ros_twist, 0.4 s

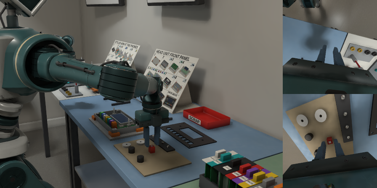R 345 -381 45, 0 0 -100, 96 -27 0, 27. L 401 353 130, -1 0 -100, 19 98 0, 23. Base. Camera -311 -1129 507, 61 75 -27, 78 -63 0

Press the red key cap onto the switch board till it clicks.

right_twist: {linear: {x: -0.001, y: 0.001, z: -0.035}, angular: {x: 0.00, y: 0.00, z: 0.00}}
right_gripper: {position: 0.027}
left_twist: {linear: {x: 0.000, y: 0.000, z: 0.000}, angular: {x: 0.00, y: 0.00, z: 0.00}}
left_gripper: {position: 0.023}
cmd_vel: {linear: {x: 0.000, y: 0.000}, angular: {z: 0.000}}
